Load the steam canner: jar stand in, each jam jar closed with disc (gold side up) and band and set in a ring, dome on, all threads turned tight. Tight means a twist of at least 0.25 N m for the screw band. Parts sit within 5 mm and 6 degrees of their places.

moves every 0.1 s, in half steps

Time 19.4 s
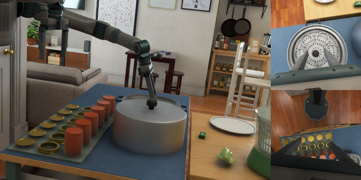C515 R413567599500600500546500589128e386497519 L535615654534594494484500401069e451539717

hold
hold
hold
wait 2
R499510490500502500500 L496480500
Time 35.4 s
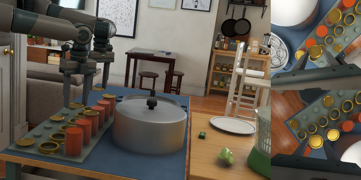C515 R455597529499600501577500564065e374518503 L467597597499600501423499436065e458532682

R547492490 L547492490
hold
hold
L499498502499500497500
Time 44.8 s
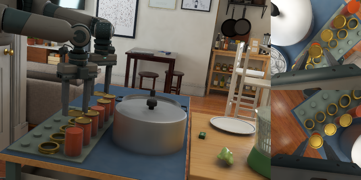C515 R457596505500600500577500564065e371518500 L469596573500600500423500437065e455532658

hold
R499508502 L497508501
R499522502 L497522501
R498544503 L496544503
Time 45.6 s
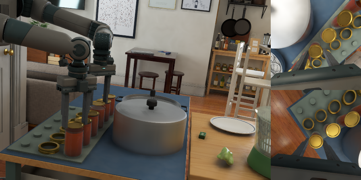C515 R457608505500600500577500563065e372524501 L469608573500600500423500437065e454537658

R498522503 L499522502
hold
R496502503500500500521 L496504503500500500521
hold
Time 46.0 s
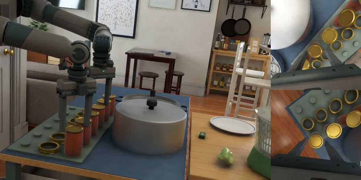C515 R457610505500600500577500564086e373526502 L469610573500600500423500437087e454538657

R497498501
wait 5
R496498503
hold
hold
R496470503 L499470502
R496442503 L499442502
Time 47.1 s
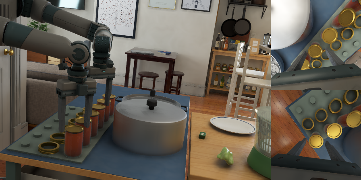C515 R457610505500600500577500563086e372526501 L469610573500600500423500437086e454538657

R497414501 L499414502
R496408503 L498408503
R497428501 L496428503
hold
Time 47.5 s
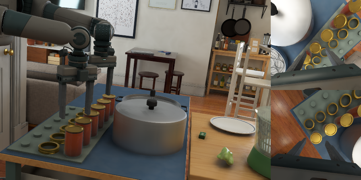C515 R457597505500600500577500564086e371518500 L469597573500600500423500437086e455532658

hold
hold
hold
hold
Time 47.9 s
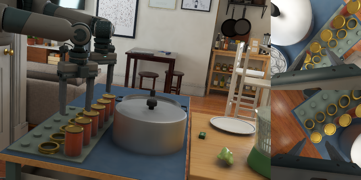C515 R457595505500600500577500564086e372518500 L469595573500600500423500437086e455531658

hold
hold
R496498503 L498496503
hold
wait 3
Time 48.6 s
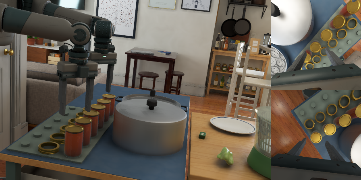C515 R457595505500600500577500564086e371518500 L469595574500600500423500437086e455531658

B506497496
B516493490
B527489484
B534485480
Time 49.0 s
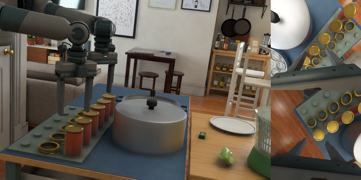C515 R457594498500600500579500562086e372518494 L471594566500600500421500439086e460531649

B538483478
B538483478
B533485479
B525488484
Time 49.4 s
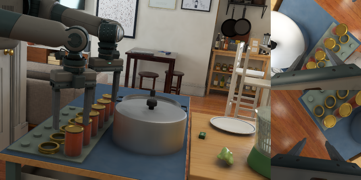C515 R459596473500600501583500556086e373518476 L477596540500600501417500444086e471531626

B515493491
R495492509498500499500
hold
hold
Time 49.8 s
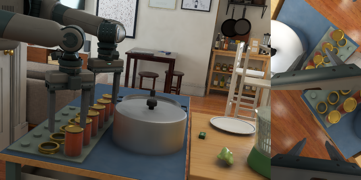C515 R458595468500600501584500555086e372517471 L477595535500600501416500445086e473531621

hold
hold
hold
hold
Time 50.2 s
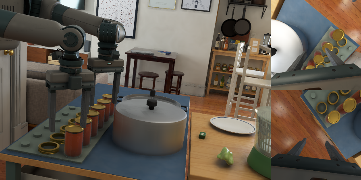C515 R458595468500600500583500555086e373518472 L477595535500600500416500445086e473531620

hold
R497494505
hold
hold
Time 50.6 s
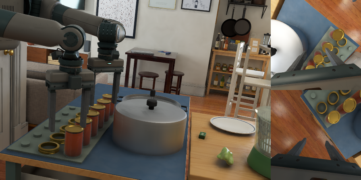C515 R458595468500600500583500555086e373517472 L477595535500600500416500445086e473531620

hold
hold
R492506507507508504500 L492486498500498500500
R485516515517518510500 L479472493500492500500
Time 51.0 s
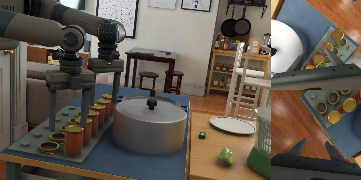C515 R458595468500600501584500554086e373518472 L477595535500600500417500445086e473531620

R475536527536538518500 L454462476498470499500
R467552539554554523500 L424464460498446499500
R461562549569566525500 L399482443500418500500
R460568555580572522500 L381504434500396500500
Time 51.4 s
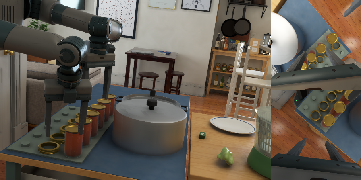C515 R454602473492596526595499532086e376526475 L468590530500600500432500427086e471530615

R462566556584576513500 L373526431500382500500e451534415
R466566557588578503500 L370540429500376500500e444544416
R471564552588578494500 L374558434499374502500e439554417
R476564546587578484500 L382574436499372502500e433566423
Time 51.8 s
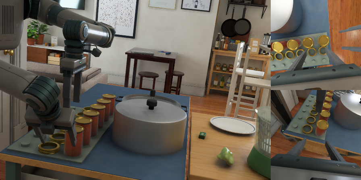C515 R449614482508573568599499489086e369544474 L448595518500600500491500400086e463536601

R481562538578572479500 L403598448499382502500
R484562528566564477500 L426616461498396499500
R490552517546546480500 L454618479498426499500
R493540512528530486500 L477608492498454499500
